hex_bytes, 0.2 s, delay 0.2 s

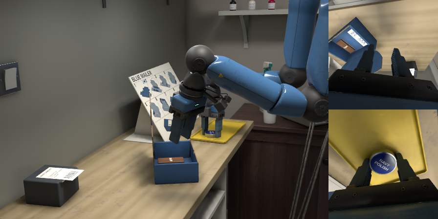R 177 524 1648, -2 100 -3, 74 0 -68, 56. L 33 354 1099, -23 95 20, -65 0 -76, 40. Base. Camera 541, -1 25 97, 100 3 0

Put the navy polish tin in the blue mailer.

6D98BC6087E97DB6EF6F3800800800800800800928800800800
